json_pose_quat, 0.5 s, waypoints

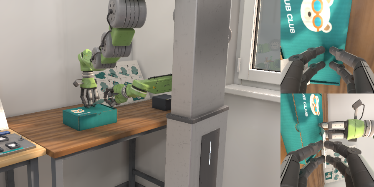R 451 -69 953, 94 -12 -33, 32 -5 95, 0, tips 19 -12 144, 18 1 143, -18 2 143, -18 -11 145. L 585 -60 890, -6 -1 -100, 99 -13 -6, 8, tips 19 11 146, 18 -12 147, -18 -11 146, -18 12 147. Base. Camera -735 1075 1324, 63 -75 -21, -76 -65 2
{"right": {"position": [0.451, -0.069, 0.953], "rotation": [0.435, 0.613, 0.536, 0.384], "gripper": 0.000, "thumb": [0.019, -0.012, 0.144], "index": [0.018, 0.001, 0.143], "middle": [-0.018, 0.002, 0.143], "ring": [-0.018, -0.011, 0.145]}, "left": {"position": [0.585, -0.060, 0.890], "rotation": [0.015, -0.750, -0.661, 0.026], "gripper": 0.008, "thumb": [0.019, 0.011, 0.146], "index": [0.018, -0.012, 0.147], "middle": [-0.018, -0.011, 0.146], "ring": [-0.018, 0.012, 0.147]}, "base": [0.000, 0.000, 0.000]}

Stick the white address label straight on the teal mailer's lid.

{"right": {"position": [0.459, -0.066, 0.952], "rotation": [0.437, 0.612, 0.536, 0.385], "thumb": [0.018, -0.009, 0.143], "index": [0.018, -0.005, 0.140], "middle": [-0.018, -0.005, 0.140], "ring": [-0.018, -0.004, 0.143]}, "left": {"position": [0.587, -0.059, 0.929], "rotation": [0.017, -0.750, -0.661, 0.024], "gripper": 0.011, "thumb": [0.019, 0.013, 0.147], "middle": [-0.018, -0.012, 0.146]}}
